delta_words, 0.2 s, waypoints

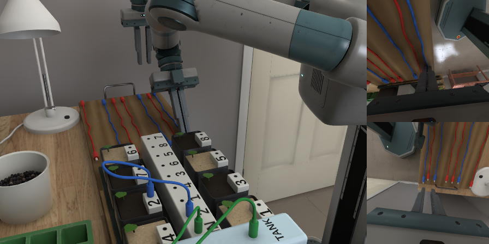R -132 360 1152, -1 100 3, -95 0 -31, 19. L 0 467 860, 20 81 -56, 94 0 33, 3. Base. Camera 520, 0 46 89, 100 1 0

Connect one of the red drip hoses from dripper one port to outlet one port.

R right 0 L right 0 tipaway 0 close 3 B500500500
